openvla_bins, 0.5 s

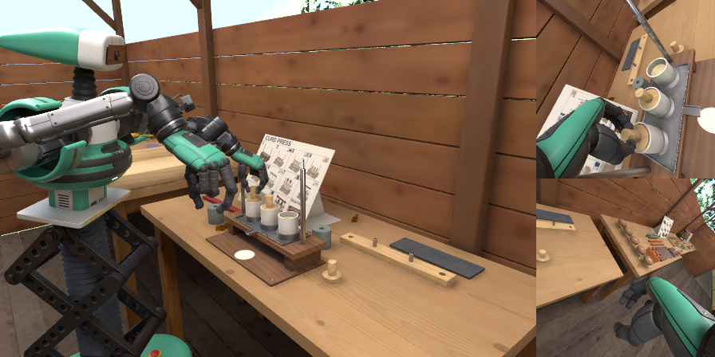R -104 45 711, 3 96 29, 93 8 -36, 31, tips 15 23 124, 24 70 126, 6 70 125, -10 40 66, -22 39 60. L -45 32 1237, 5 89 45, -99 1 10, 14, tips 15 -30 124, 23 -61 125, 6 -59 125, -10 -43 56, -22 -42 51. Base. Camera 553, -3 -96 -28

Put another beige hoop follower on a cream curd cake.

128 128 128 128 128 128 84 128 128 128 128 128 128 128 128 128 128 128 128 128 128 128 128 131 129 128 128 128 1 128 127 128 128 129 128 128 128 128 128 128 128 128 128 128 128 128 128
